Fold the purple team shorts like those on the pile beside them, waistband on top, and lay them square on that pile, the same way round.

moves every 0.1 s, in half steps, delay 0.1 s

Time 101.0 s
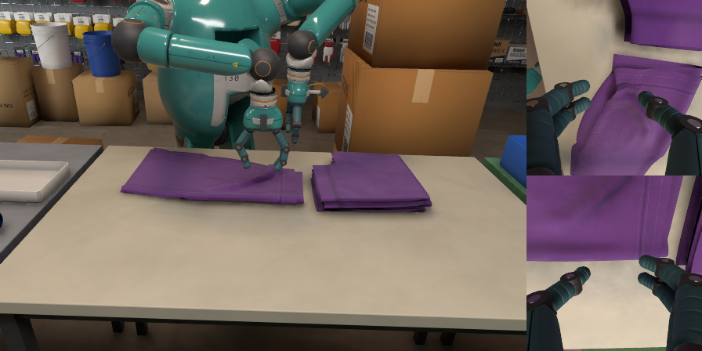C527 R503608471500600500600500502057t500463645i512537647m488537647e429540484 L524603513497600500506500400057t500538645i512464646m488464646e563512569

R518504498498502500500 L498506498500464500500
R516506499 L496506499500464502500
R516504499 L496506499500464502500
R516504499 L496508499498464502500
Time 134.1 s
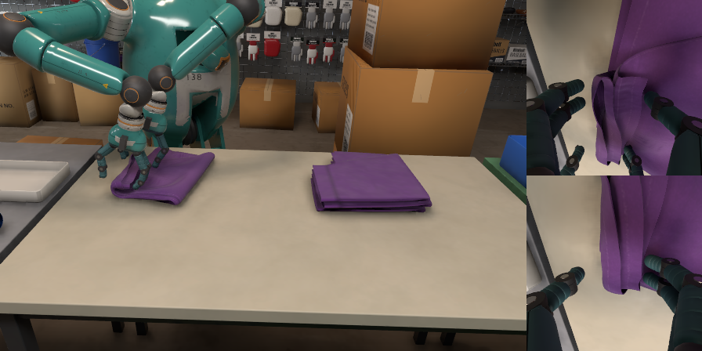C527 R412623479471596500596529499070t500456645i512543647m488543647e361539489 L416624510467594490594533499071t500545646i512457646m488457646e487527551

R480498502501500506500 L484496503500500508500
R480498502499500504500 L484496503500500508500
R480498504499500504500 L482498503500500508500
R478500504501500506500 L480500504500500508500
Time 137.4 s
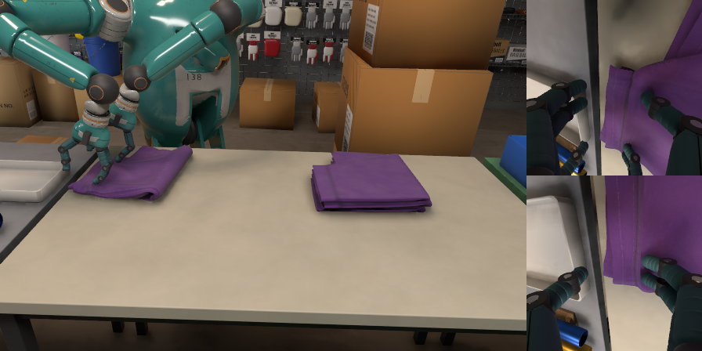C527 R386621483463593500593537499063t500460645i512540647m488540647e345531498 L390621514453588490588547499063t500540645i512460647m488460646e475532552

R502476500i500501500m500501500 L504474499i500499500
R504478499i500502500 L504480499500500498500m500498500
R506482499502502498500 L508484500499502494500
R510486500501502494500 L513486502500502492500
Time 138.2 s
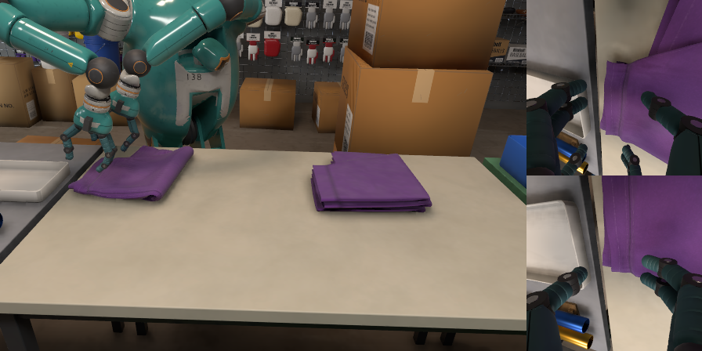C527 R391613483467594501594533497064t500459645i512540646m488540646e344527499 L396613515460591491592540497064t500541645i512460647m488460646e476523552

R538490497498504492500e518498488 L540490508502502489500
R542490496498502492500 L543492510502502489500
R546492497500502492500 L545494512500504490500
R546492497500504492500 L547494511500504490500e525478503
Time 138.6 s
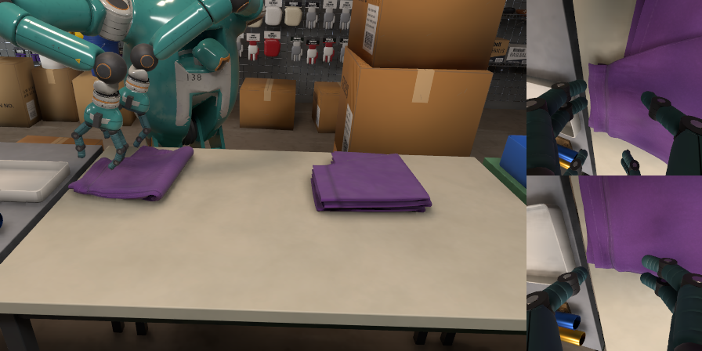C527 R400611482473596501596527495064t500459645i512540646m488540646e347527496 L405611517466594492594533495064t500541645i512460647m488460646e480518553

R546494497500504492500 L547496511500504488500e525482503
R544498497500502492500 L547498511502504487500e521482504
R542500498499502494500 L545498512502504489500
R540498496499504494500 L543498510500502492500
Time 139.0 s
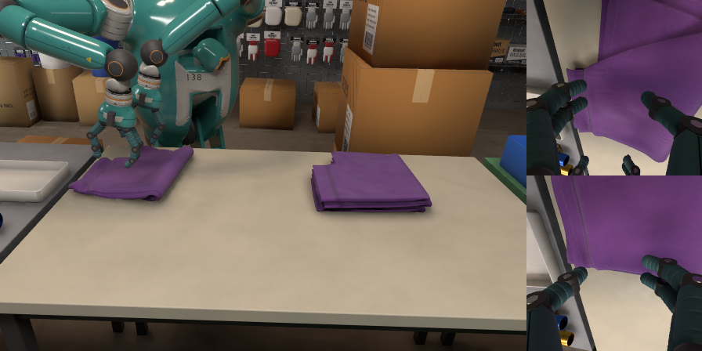C527 R410610481478598502597522493064t500459645i512540646m488540646e352529493 L415610519474596493596525492064t500541645i512460647m488460646e485513553

R540500498499504494500 L543500510501502494500
R540500498499502494500 L541500510501504494500
R540500498499502494500 L541502510501504494500
R538500499 L541500510501502494500
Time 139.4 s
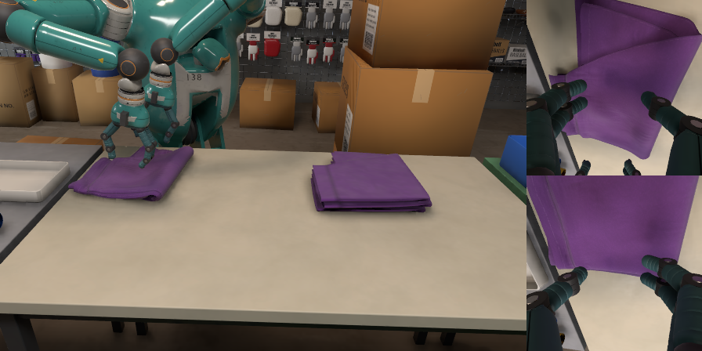C527 R419610481482598501598518490064t500459645i512540646m488540646e358532490 L425610522479598494597520490064t500541645i512460647m488460646e490509554

R539502501501502496500 L541502510501502494500
R538502499501502494500 L540502508501502494500
R536504499499502496500 L538502509501502494500
R535504499499502496500 L536502509501502494500
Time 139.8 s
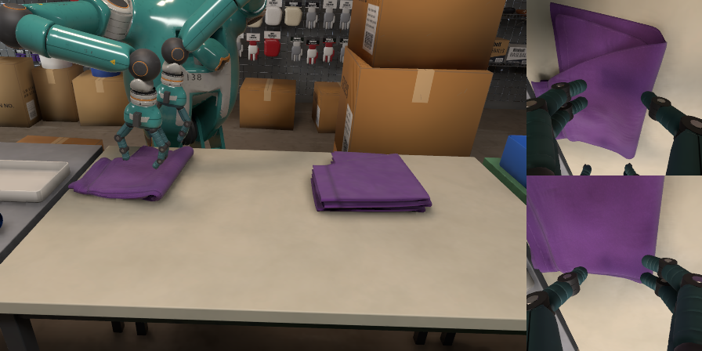C527 R428610480486599502598514489064t500459645i512540646m488540646e363534488 L434610524483598495598516489064t500541645i512460647m488460646e494506556

R535504499499502496500 L534504510501502496500
R533502500499502496500 L532504508501502496500
R529504501499502496500 L530504508501502496500
R526504499 L530504506501502496500
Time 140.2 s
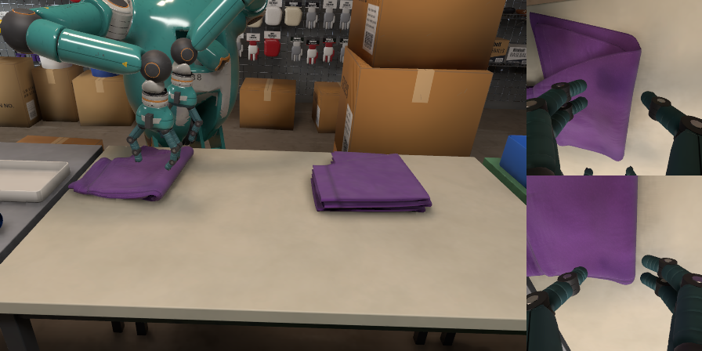C527 R435611480489599502598512487064t500459645i512540646m488540646e369536486 L441611526487599495598512487064t500541645i512460647m488460646e498504557

R524504499500502498500 L526504507501502496500
R522504500499502496500 L524504506501502496500
R520504500 L519504504
R514504499 L515504505500500498500
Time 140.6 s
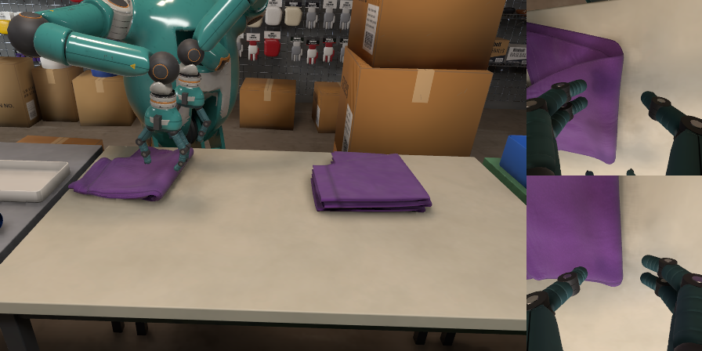C527 R440612480491600501599509486064t500459645i512540646m488540646e373538485 L447612527490599496599510486064t500541645i512460647m488460646e501503558

R508502500 L509502502500500498500
L504500499
L500500500
R500500500
hold
R500502498 L500502498
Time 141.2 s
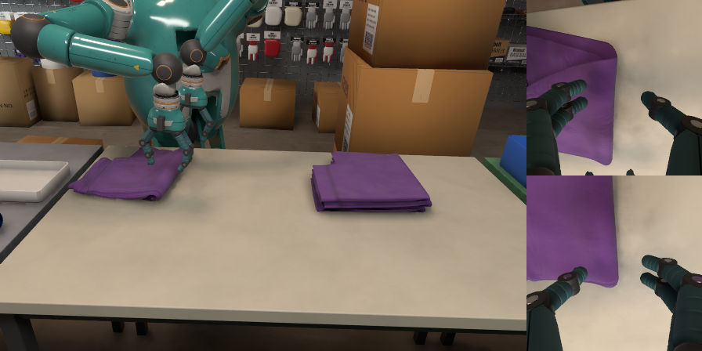C527 R442612480491600501599509486064t500459645i512540646m488540646e374539485 L449613528491599496599509486064t500541645i512460647m488460646e501503558

R500506498 L499504496
R501510496 L501508494
R501510494 L501510494
R501510494500500498500 L501512494502500500500
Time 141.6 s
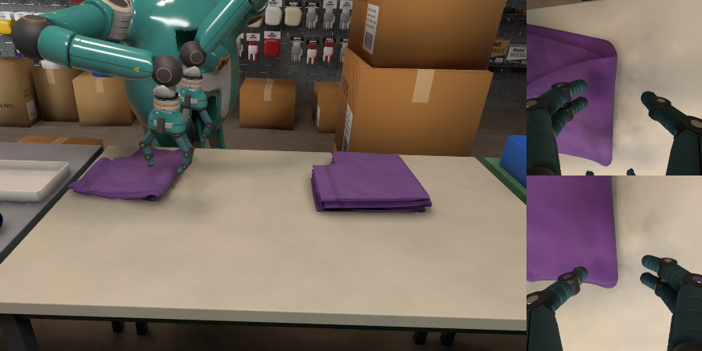C527 R442614480491600501599509486064t500459645i512540646m488540646e375540485 L449614527491599496599509486064t500541645i512460647m488460646e501504558

R501512494 L500512492
R501514494500498500500e504500499 L498514492500498502500
R501516496500498500500 L499514494
R502516498 L501516494502500500500
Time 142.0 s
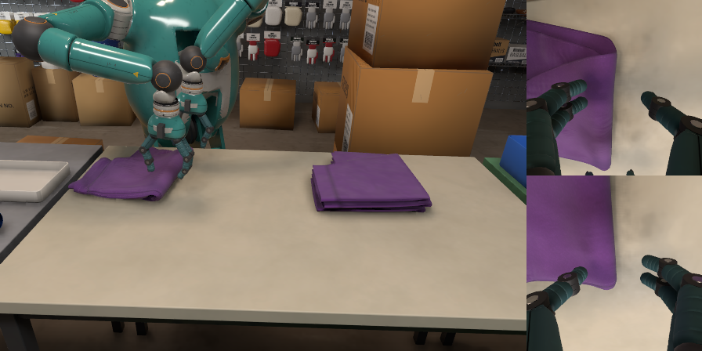C527 R442617478491600501599509486064t500459645i512540646m488540646e375540485 L449617525490599497599509486064t500541645i512460647m488460646e501507556

R502518498 L499516496502500500500
R502518498 L500518498
R500518500 L502518498
R500518500 L500518500
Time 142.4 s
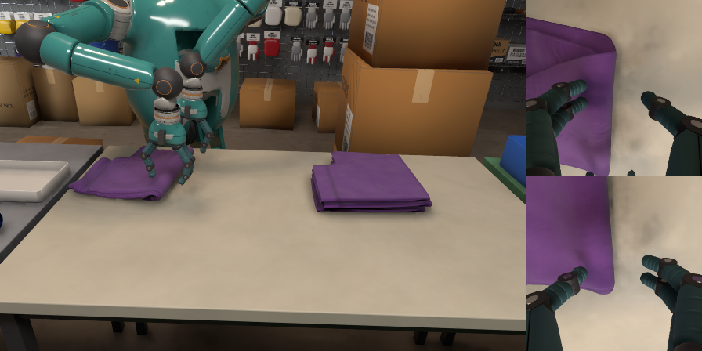C527 R443621478492600501599508486064t500459645i512540646m488540646e376542485 L449620524490599498599509487064t500541645i512460647m488460646e501510555

R500516500 L500516500
R500516500 L500516500
R500516500 L500516500
R500514500 L500516500
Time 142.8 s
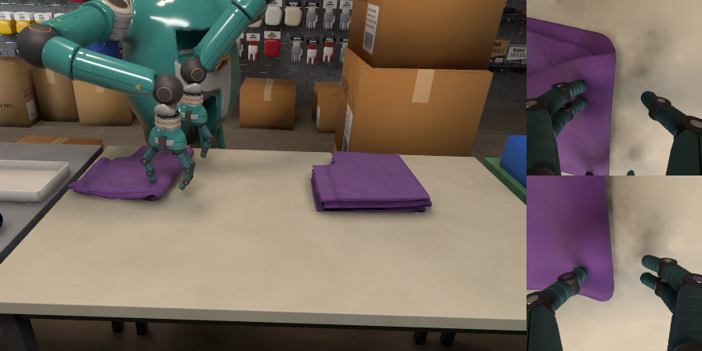C527 R443624478492600501599508486064t500459645i512540646m488540646e376544485 L449624524490599498599509487064t500541645i512460647m488460646e500513554

R500512500 L500514500
R500510500 L500512500
R500508500 L500508500
L500504500
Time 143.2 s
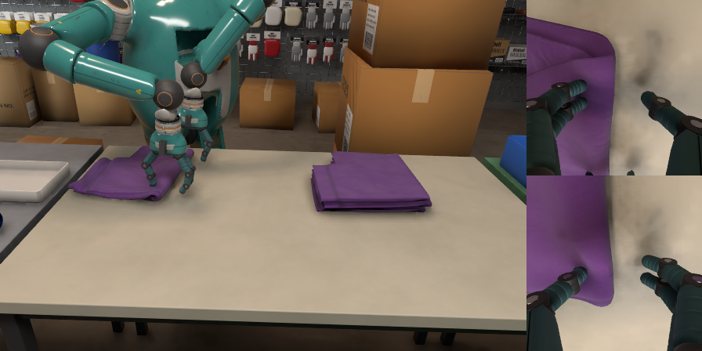C527 R443627478492600501599508487064t500459645i512540646m488540646e377546485 L449627524490599498599509487064t500541645i512460647m488460646e499515554

R500502500
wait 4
R500502500 L500502500
R500504500 L500504500m500500501
R498506500 L500506500
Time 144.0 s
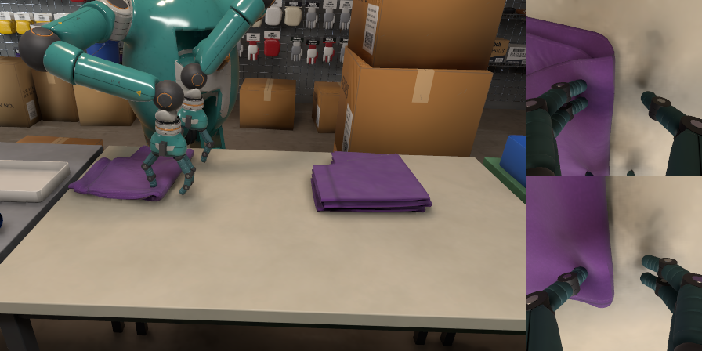C527 R443627478492600501599508487064t500459645i512540646m488540646e377546485 L449627524490599498599509487064t500541645i512460647m488460646e499515554

R498508500 L500506500
R500508500 L500506500
R500506500
R500504500 L498504500
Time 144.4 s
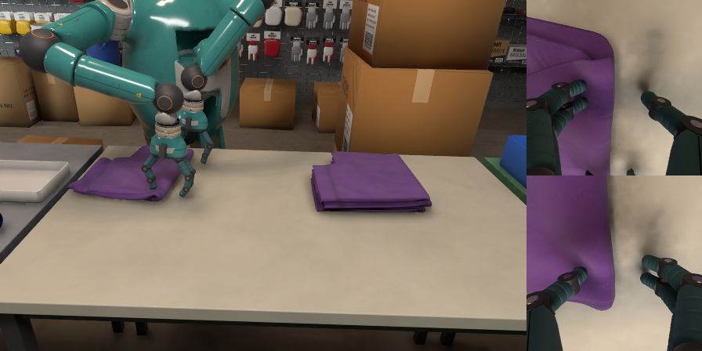C527 R442629478492600501599508487064t500459645i512540646m488540646e377547485 L449628524490599498599510487064t500541645i512460647m488460647e499516553

R500504500
R500504500 L500504500
R500504498 Lm500500499
R500504498 L500504500
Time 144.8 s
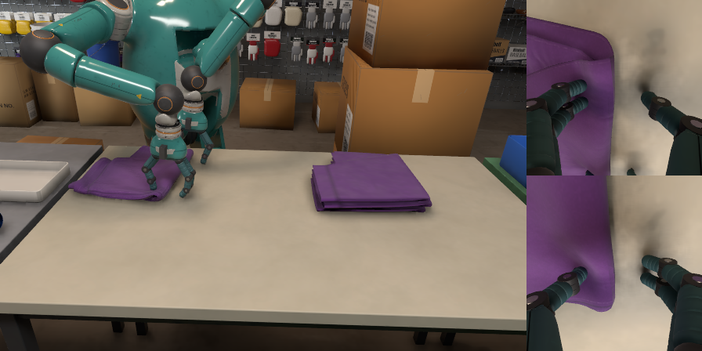C527 R442630478492600501599509487064t500459645i512540646m488540646e377547485 L449629524490599498599510487064t500541645i512460647m488460647e499516553

R498504500
R498504500 L500504500
R500504500 L500504500
R500506500 L500504500m500499501
L500504500
hold
